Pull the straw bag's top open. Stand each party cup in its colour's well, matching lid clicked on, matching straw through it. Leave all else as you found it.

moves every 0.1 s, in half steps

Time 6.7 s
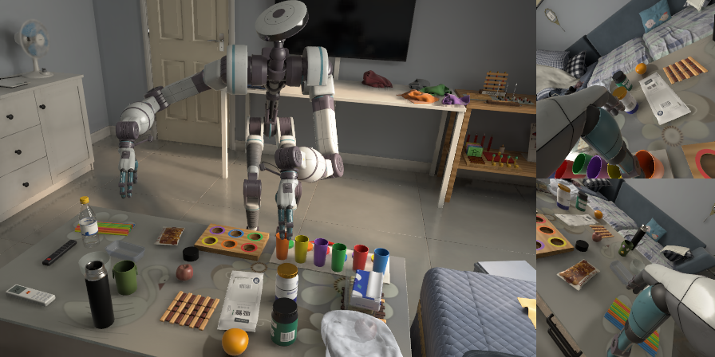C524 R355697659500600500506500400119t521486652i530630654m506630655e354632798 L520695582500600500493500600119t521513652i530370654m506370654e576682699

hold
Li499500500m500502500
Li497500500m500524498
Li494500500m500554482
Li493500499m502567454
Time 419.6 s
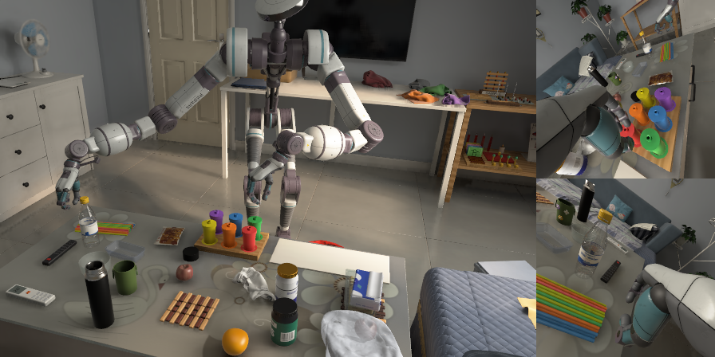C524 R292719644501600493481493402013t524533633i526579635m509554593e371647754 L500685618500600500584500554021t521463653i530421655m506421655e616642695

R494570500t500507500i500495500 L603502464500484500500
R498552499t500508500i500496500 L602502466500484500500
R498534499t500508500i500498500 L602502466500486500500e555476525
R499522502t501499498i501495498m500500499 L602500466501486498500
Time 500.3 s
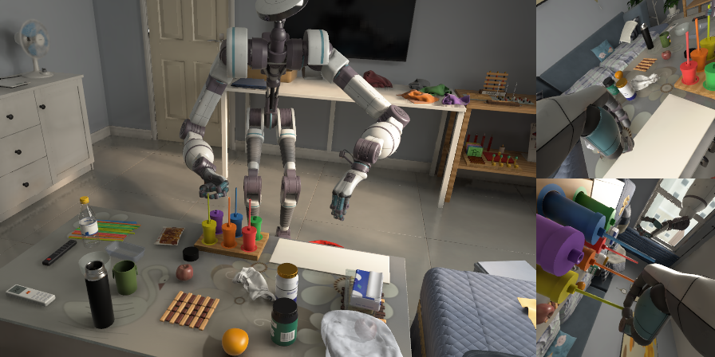C524 R447682612472505404595486472000t524547633i527567636m509555583e402670779 L575686593500600500559500581021t521463653i530421655m506421655e646628712

hold
hold
Rt500502499i500499499
Rt500501500i500499500
Rt500499500i500501500
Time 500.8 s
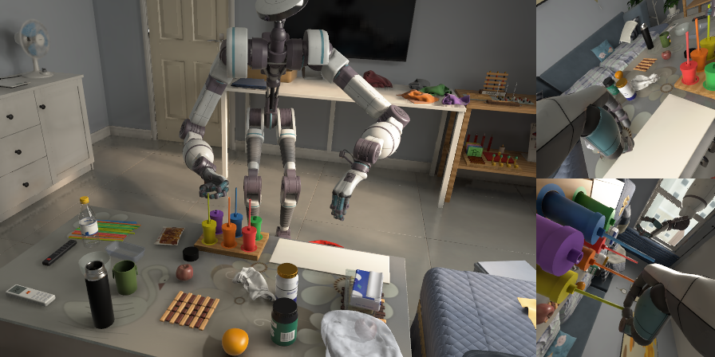C524 R447682612472505404595486472000t524547633i527568636m509555583e402670779 L575686593500600500559500581021t521463653i530421655m506421655e646628712

hold
Rt500498500i500502500
Rt500496500i499505500m500500503
Rt500493500i499508500m500499506
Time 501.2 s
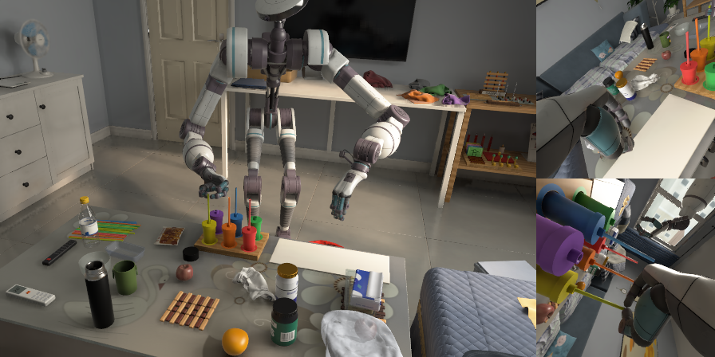C524 R447682612472505404595486472000t524544633i527571636m509555585e402670779 L575686593500600500559500581021t521463653i530421655m506421655e646628712

Rt500495500m500500507
Rm500500506
Rm500500503
Ri500500499m500500502
hold
Rm500500501
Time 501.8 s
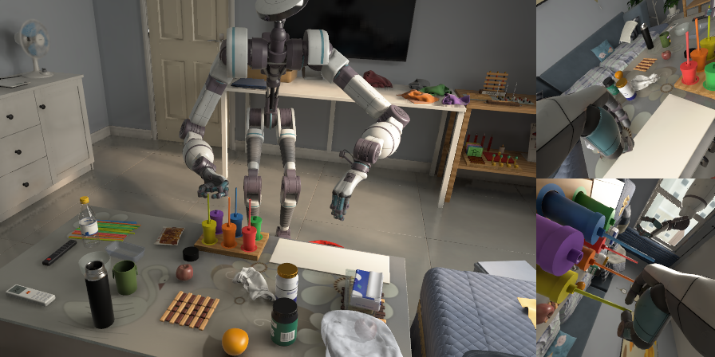C524 R447682612472505404595486472005t524540633i526576635m509554593e402670779 L575686593500600500559500581021t521463653i530421655m506421655e646628712

Rm500500501
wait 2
R502498505
R503494514
R500492523501500498500
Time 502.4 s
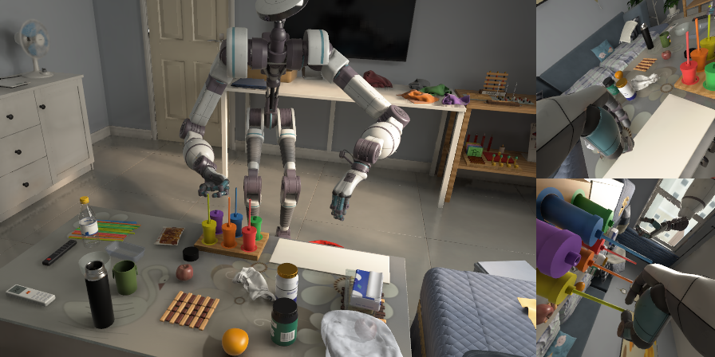C524 R447681614472506404595486472005t524540633i526576635m509554593e402670781 L575686593500600500559500581021t521463653i530421655m506421655e646628712

R493490531501502496500
R480490542505504493500
R465492549505508491500
R442496551507510488500
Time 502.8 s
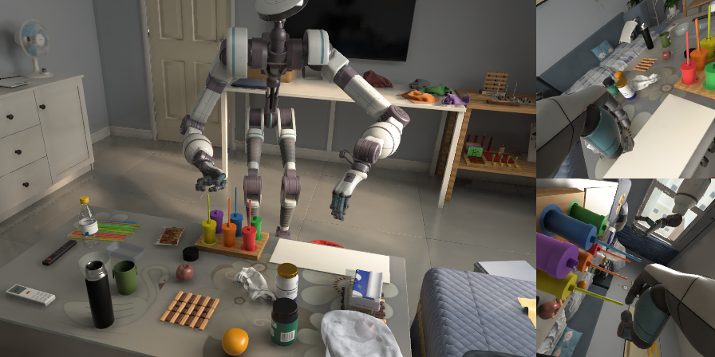C524 R441680623469511406593482467005t524540633i526576635m509554593e401668790 L575686593500600500559500581021t521463653i530421655m506421655e646628712

R427500554510512485500
R413504551513514481500
R405506548514516480500
R401510542513518477500
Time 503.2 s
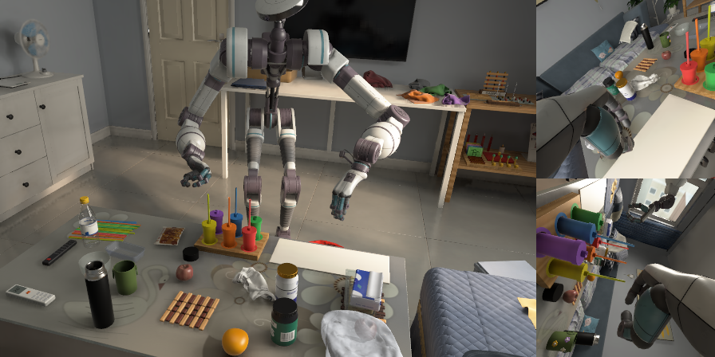C524 R422681634462525411586473456005t524540633i526576635m509554593e396661803 L575686593500600500559500581021t521463653i530421655m506421655e646628712

R399512535513520477500t500502500i500499500
R398518526515520478500t500505500i500496501
R395522518517520477500t500502499i500498499m500500499
R394528510518522475500t500501500i500499500m500500501
